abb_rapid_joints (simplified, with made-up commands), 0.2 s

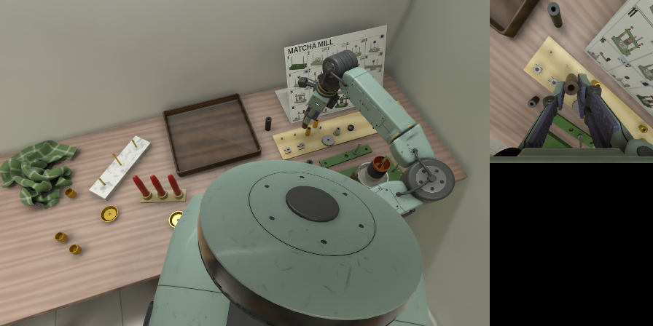R joints 69 108 -78 105 -64 88 -27, 693 -63 124, 7 16 -99, 92 -39 0, 19. Torso joints 613. Base. Camera 10 53 941, 50 8 -86, 14 -99 -1
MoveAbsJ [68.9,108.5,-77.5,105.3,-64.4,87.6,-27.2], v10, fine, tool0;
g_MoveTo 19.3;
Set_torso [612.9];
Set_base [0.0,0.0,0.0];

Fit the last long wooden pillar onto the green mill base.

MoveAbsJ [75.8,109.2,-75.2,105.6,-62.7,89.5,-26.1], v300, fine, tool0;
g_MoveTo 13.7;
